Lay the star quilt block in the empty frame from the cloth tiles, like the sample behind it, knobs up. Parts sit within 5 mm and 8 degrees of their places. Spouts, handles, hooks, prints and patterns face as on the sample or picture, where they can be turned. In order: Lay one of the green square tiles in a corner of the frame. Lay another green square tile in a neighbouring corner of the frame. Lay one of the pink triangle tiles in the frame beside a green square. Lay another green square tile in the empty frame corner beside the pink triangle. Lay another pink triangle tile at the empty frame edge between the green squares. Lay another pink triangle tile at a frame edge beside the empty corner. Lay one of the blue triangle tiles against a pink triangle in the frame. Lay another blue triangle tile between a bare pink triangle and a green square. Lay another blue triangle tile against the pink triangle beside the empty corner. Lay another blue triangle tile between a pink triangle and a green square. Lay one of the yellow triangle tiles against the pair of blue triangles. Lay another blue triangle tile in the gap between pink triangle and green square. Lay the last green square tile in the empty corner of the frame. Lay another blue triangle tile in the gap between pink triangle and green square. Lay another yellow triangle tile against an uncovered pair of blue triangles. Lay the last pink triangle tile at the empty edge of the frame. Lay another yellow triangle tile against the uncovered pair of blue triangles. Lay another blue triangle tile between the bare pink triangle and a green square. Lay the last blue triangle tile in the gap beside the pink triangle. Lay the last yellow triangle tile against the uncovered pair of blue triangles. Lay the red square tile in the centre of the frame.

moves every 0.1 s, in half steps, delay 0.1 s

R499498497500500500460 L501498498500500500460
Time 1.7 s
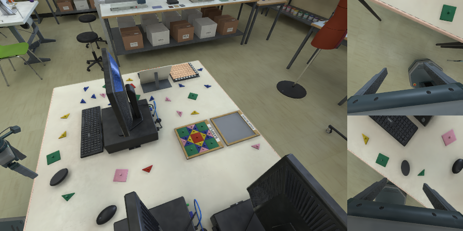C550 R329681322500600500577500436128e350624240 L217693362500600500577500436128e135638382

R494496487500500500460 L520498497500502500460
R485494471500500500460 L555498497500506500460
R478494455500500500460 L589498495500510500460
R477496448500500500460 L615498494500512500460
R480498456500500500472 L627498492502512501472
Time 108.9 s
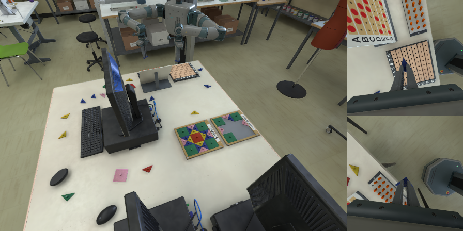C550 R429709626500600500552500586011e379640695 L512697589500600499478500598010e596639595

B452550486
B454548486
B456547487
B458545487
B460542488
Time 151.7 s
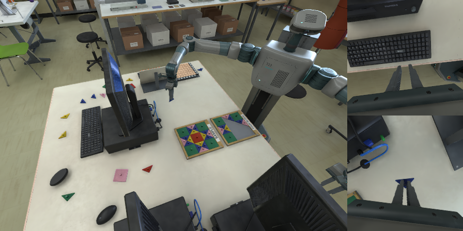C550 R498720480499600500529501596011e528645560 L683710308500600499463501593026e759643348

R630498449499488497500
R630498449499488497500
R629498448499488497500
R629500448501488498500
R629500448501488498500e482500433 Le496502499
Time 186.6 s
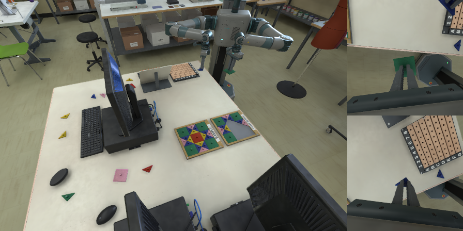C550 R558697551500600500527500596011e491635603 L617697542500600500446500584011e702637541

B559517485
B559517485
B560517485
B560516485
B560516485
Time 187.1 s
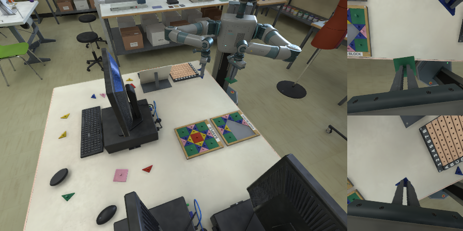C550 R555697523500600500532500595011e491635578 L613697510500600500451500587011e698637505

B558516485
B557516485
B556515486
B554515487
B552515487
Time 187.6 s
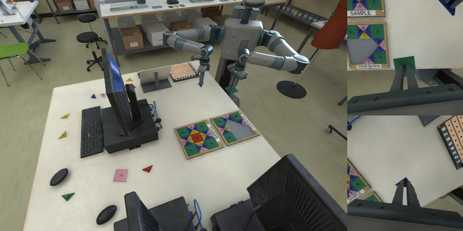C550 R550697496500600500537500593011e489635555 L608697480500600500456500590011e692637471

B549514487
B547513488
B543512489
B540511490
B537510491
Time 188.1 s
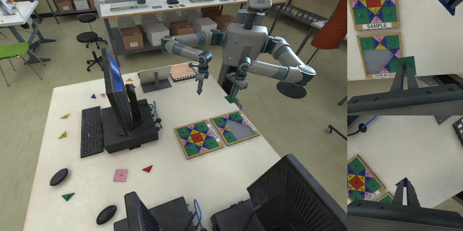C550 R545697475500600500541500591011e486635536 L602697456500600500459500591011e685637443

B533510492
B529509492
B525507493
B521506495
B516505496
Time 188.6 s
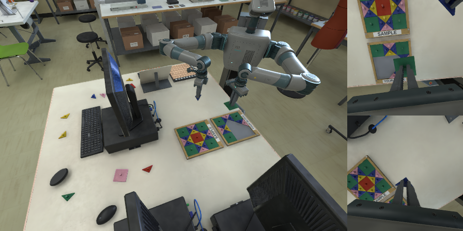C550 R541697462500600500544500590011e484635525 L598697442500600500462500592011e681637426

B512503497
B507502498
hold
hold
hold
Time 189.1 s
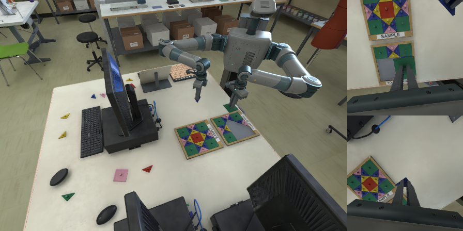C550 R541697459500600500544500590011e484635522 L597697439500600500462500593011e680637423

hold
hold
L531500480
L560500461
L592506438500502500500
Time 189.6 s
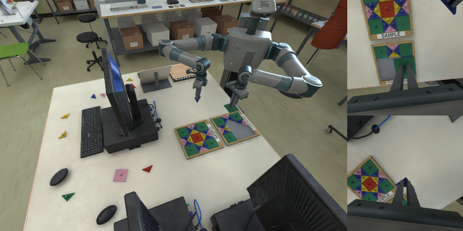C550 R540697459500600500544500590011e484635522 L601697436500600500462500593011e684638422

L607516427
L611532422
L608548423500502500500
L598570432e597538509
Re501504496 L586588441498502499500e583546512
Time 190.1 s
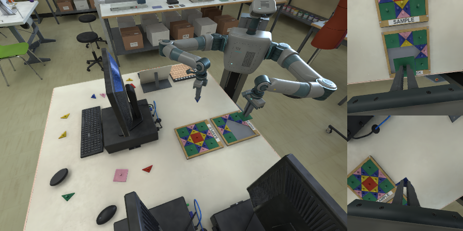C550 R541697459500600500544500590011e484635522 L622705420500600501464499593011e707644423

L566602456498502499500
L545606470
L526600482498502499500
L514584490
L505562498
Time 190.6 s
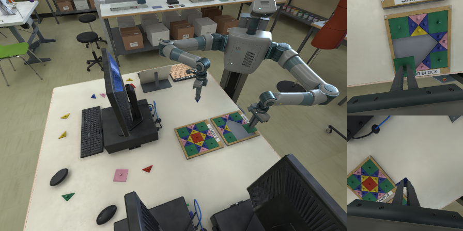C550 R541697459500600500544500590011e484635522 L632726413501600500465500594011e716655425

L502542501499502502500
L501524503
hold
hold
hold
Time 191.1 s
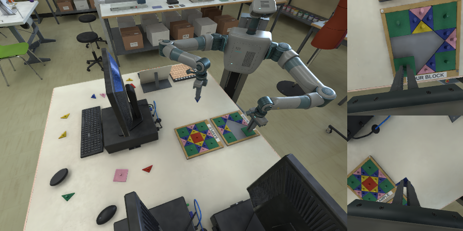C550 R541697459500600500544500590011e484635522 L632732413500600500466500594011e716658425

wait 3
L499498502
hold
hold
L500502504
L500506506499500497500
L500510506
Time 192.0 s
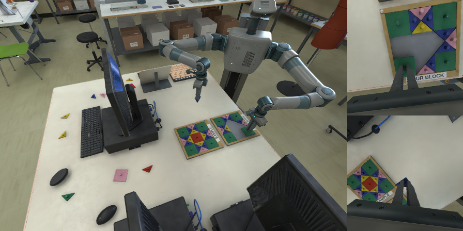C550 R541697459500600500544500590011e484635522 L632732414500600500466500594011e716659425

L500512504
L504512501
L507510498
L507504498
hold
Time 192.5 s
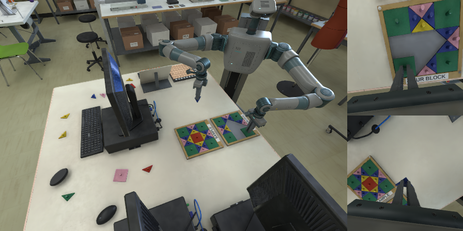C550 R541697459500600500544500590011e484635522 L632735414501600500466501594011e716660425

hold
hold
L502498501500500500510
L502498501500500500506
hold
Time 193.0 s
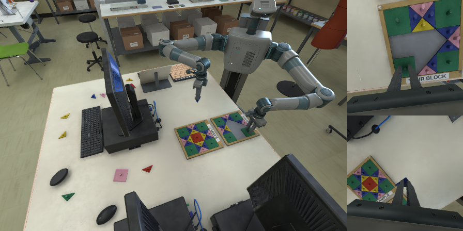C550 R541697459500600500544500590011e484635522 L633735414501600500466501594020e716660425

hold
R518498496500504500500 L501486503
R549498484500512500500 L501462503
R584498470500520500500 L518438509e515466499
R612498459500524500500 L549422518e547456507
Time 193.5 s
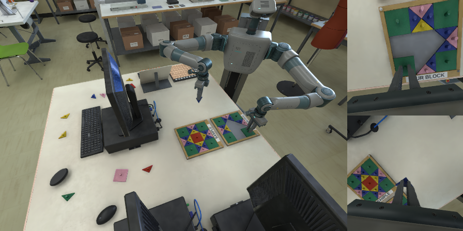C550 R547697456500600500549500587011e487635516 L633730414501600500466501594017e717657425

R626498454500526500500 L582426531500498500509e583454518
R632498451500526500500 L606442542
R634500452498526499500e588488396 L620464550
R632504451498524499500 L626482552
R631508453498524499500 L628492552
